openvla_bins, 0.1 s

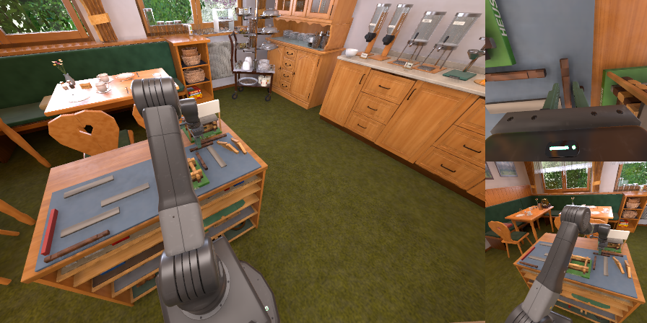R -251 -98 957, 0 72 70, -52 -59 61, 26. Base. Camera 1402, 0 -72 -70

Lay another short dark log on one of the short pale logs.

128 130 130 128 128 128 60 128 128 128
